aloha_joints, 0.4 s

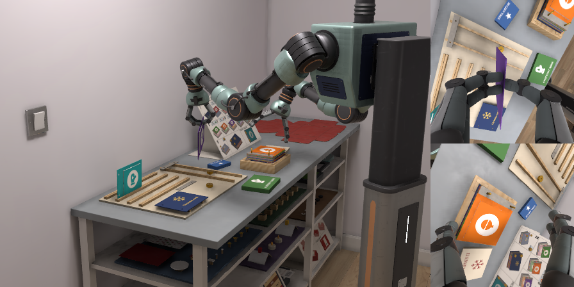R joints 29 -5 78 20 -95 -54, 607 -106 158, 18 42 -89, 46 76 45, 126, tips 0 -85 140, 12 83 141, -12 84 141. L joints 46 4 68 17 -111 49, 636 221 234, 4 -22 -97, -70 -70 13, 0, tips 0 10 129, 12 -7 131, -12 -7 130. Torso joints 815. Base. Camera -1114 1447 741, 78 -57 -26, -59 -80 0
[0.805, 0.074, 1.181, 0.294, -1.936, 0.856, 0.00, 0.000, 0.010, 0.129, 0.012, -0.007, 0.131, -0.012, -0.007, 0.130, 0.512, -0.084, 1.369, 0.350, -1.665, -0.935, 1.00, 0.000, -0.085, 0.140, 0.012, 0.083, 0.141, -0.012, 0.084, 0.141, 0.815, 0.000, 0.000, 0.000]

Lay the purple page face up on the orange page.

[0.781, 0.041, 1.153, 0.488, -1.855, 1.168, 0.00, 0.000, 0.004, 0.126, 0.012, -0.002, 0.128, -0.012, -0.002, 0.128, 0.500, -0.041, 1.361, 0.592, -1.640, -1.172, 1.00, 0.000, -0.085, 0.140, 0.012, 0.084, 0.141, -0.012, 0.084, 0.141, 0.815, 0.000, 0.000, 0.000]
